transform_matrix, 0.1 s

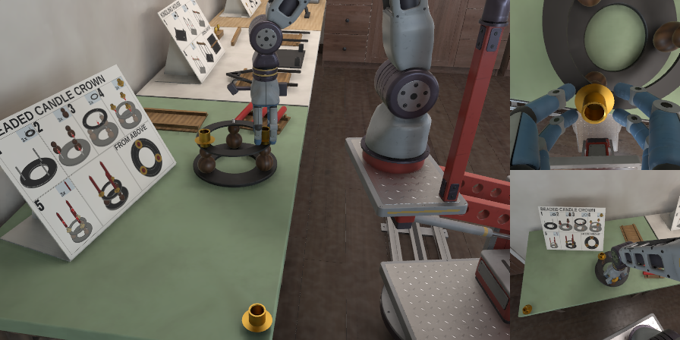R 643 -4 115, 0 0 -100, -1 -100 0, 46, tips 19 -31 147, 18 31 147, -18 31 146, -18 -31 147. Base. Camera 723 1045 644, -4 -85 -52, -100 5 0
matrix: 1.000 -0.011 -0.002 0.643 -0.011 -1.000 0.000 -0.004 -0.002 0.000 -1.000 0.115; gripper: 0.046; thumb: 0.019 -0.031 0.147; index: 0.018 0.031 0.147; middle: -0.018 0.031 0.146; ring: -0.018 -0.031 0.147
base: 0.000 0.000 0.000

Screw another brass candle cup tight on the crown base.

matrix: 0.881 0.474 -0.002 0.643 0.474 -0.881 -0.001 -0.004 -0.003 0.000 -1.000 0.115
